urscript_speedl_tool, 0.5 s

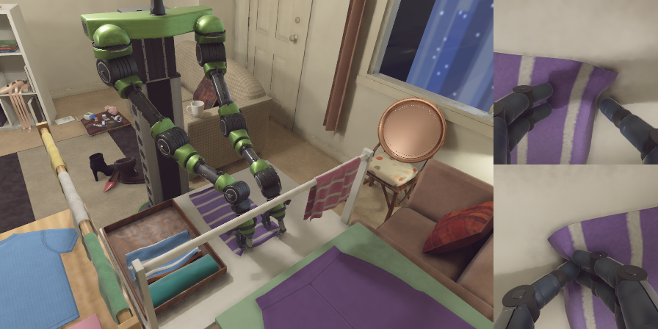R 35 983 795, -2 100 2, -54 -2 84, 0, tips 0 -4 146, 12 5 147, -12 5 147. L 155 984 887, -1 100 2, 61 2 -79, 48, tips 0 34 145, 12 -32 147, -12 -32 147. Base. Camera 1004, 3 59 80, 100 -5 0

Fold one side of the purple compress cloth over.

speedl(in_tool([0.000, 0.000, 0.000, 0.00, 0.00, 0.00]), a=5) # right
rq_move(255) # right
set_thumb([0.000, 0.000, 0.000]) # right
set_index([0.000, 0.000, 0.000]) # right
set_middle([0.000, 0.000, 0.000]) # right
speedl(in_tool([0.001, -0.002, 0.004, 0.00, 0.00, 0.00]), a=5) # left
rq_move(181) # left
set_thumb([0.000, -0.017, -0.002]) # left
set_index([0.000, 0.013, -0.002]) # left
set_middle([0.000, 0.013, -0.002]) # left
set_base([0.000, 0.000, 0.000])
